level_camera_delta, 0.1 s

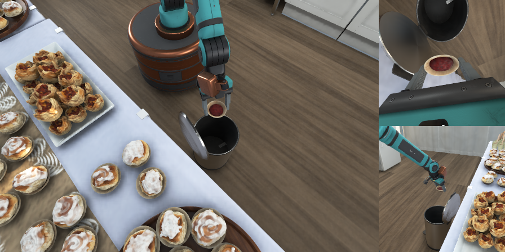R 85 605 372, 11 92 -37, 96 0 29, 77. Camera 1228, -3 90 44, 100 3 0

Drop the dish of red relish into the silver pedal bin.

R524567512501499500498
